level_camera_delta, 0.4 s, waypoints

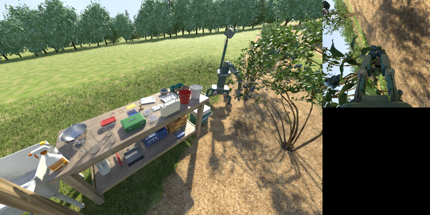R 1538 1356 1977, -38 34 -86, 19 94 29, 14. Base. Camera 1751, -5 58 81, 100 9 0

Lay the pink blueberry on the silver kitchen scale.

R496496498495494498500
